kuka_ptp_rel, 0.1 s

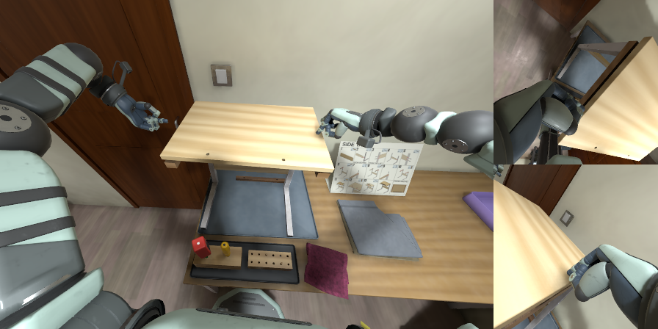R joints 142 58 50 107 24 -12 -52, 551 -172 521, 23 41 -88, 81 42 41, 0, tips 18 37 67, 14 43 105, 5 37 62, -8 34 56. L joints 135 30 19 49 53 -96 29, 542 302 539, -2 -97 -24, -3 -24 97, 0, tips 19 -39 68, 14 -41 105, 5 -37 62, -8 -34 56. Torso joints 831. Base. Head 6 48. Camera 131 8 822, 67 6 -74, 10 -100 0

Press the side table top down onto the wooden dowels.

L: PTP_REL {A1 0.08, A2 -0.83, A3 -0.33, A4 -1.10, A5 -1.79, A6 0.66, A7 -0.98}
